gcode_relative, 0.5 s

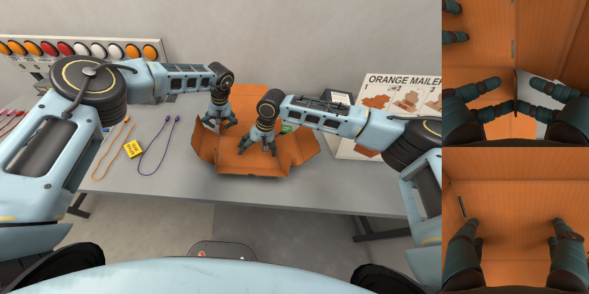R 489 -116 14, 1 0 -100, 0 100 0, 112, tips 19 -66 131, 19 67 131, -19 66 131, -19 -66 131. L 578 37 51, 9 0 -100, 0 100 0, 36, tips 19 26 110, 19 -27 111, -19 -7 106, -19 7 106. Base. Head 4 53. Camera 126 5 501, 60 4 -80, 6 -100 0

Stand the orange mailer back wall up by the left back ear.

T1 G91 G1 X0.0 Y0.0 Z0.0 A0.0 B0.0 C0.0 S101.0
T2 G91 G1 X-51.0 Y-0.4 Z-4.8
